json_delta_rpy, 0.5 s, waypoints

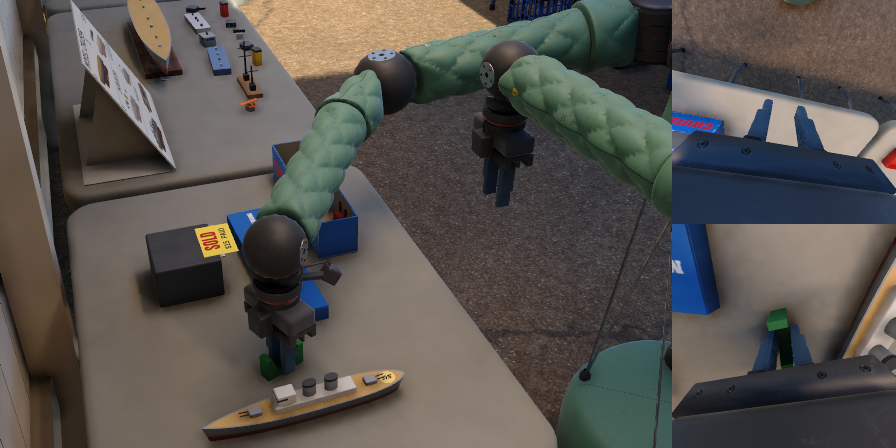R 980 -92 16, 0 0 -100, -18 98 0, 19. L 582 -99 182, 0 1 -100, 20 98 1, 32. Camera 1358 709 836, -43 -72 -55, -86 51 0

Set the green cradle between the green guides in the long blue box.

{"right": {"position": {"x": -15.0, "y": -25.7, "z": 31.6}, "rotation": {"roll": -0.2, "pitch": 0.7, "yaw": -1.5}, "grip": 0.13}, "left": {"position": {"x": 0.0, "y": 0.0, "z": 0.1}, "rotation": {"roll": 0.0, "pitch": 0.1, "yaw": 0.0}}}
